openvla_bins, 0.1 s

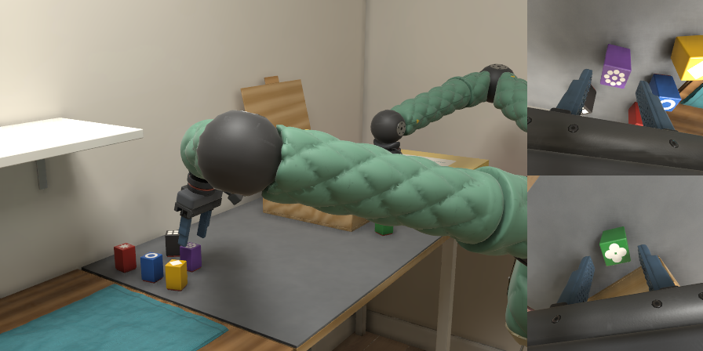R 324 76 1613, 2 97 25, -89 13 -44, 56. L -163 139 1393, -20 90 38, -55 21 -81, 56. Base. Camera 564, -1 -97 -25

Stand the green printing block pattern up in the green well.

128 133 129 128 128 128 130 127 133 130 128 129 128 130 128 128 128
